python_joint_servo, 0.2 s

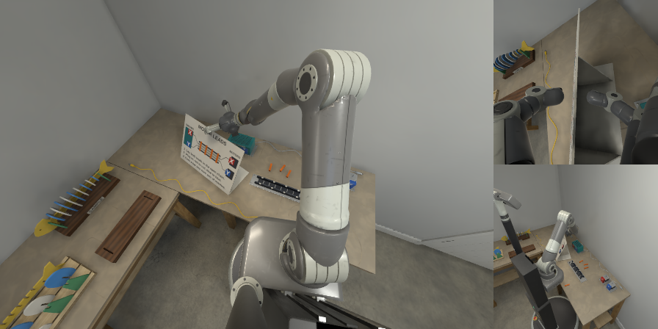R joints -10 37 16 107 69 44 -15, 572 430 1065, 9 81 -58, 76 -43 -49, 32, tips 0 -29 158, 30 121 160, 0 26 160, -30 121 160. Torso joints 839. Base. Camera 8 167 1693, 52 8 -85, 15 -99 0
arm.servo_j([-0.178, 0.645, 0.276, 1.861, 1.197, 0.767, -0.260])
arm.gripper.move(0.032)
arm.move_thumb(0.000, -0.029, 0.158)
arm.move_index(0.030, 0.121, 0.160)
arm.move_middle(0.000, 0.026, 0.160)
arm.move_ring(-0.030, 0.121, 0.160)
torso.move(0.839)
base.move(0.000, 0.000, 0.000)

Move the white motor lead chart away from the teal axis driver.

arm.servo_j([-0.178, 0.668, 0.290, 1.877, 1.249, 0.740, -0.310])
arm.move_index(0.030, 0.125, 0.157)
arm.move_middle(0.000, 0.027, 0.160)
arm.move_ring(-0.030, 0.125, 0.156)
